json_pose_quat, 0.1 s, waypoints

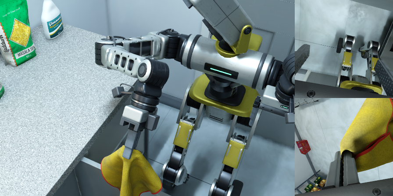R 591 -94 1145, 63 0 -77, -77 0 -63, 2. L 337 214 1135, 0 0 -100, 0 -100 0, 110. Camera 1018 166 1832, -64 -31 -70, -45 89 1
{"right": {"position": [0.591, -0.094, 1.145], "rotation": [0.236, -0.665, 0.667, -0.239], "gripper": 0.002}, "left": {"position": [0.337, 0.214, 1.135], "rotation": [0.000, -1.000, 0.000, 0.000], "gripper": 0.110}}

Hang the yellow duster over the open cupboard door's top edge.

{"right": {"position": [0.622, -0.069, 1.124], "rotation": [0.241, -0.663, 0.667, -0.241], "gripper": 0.004}}
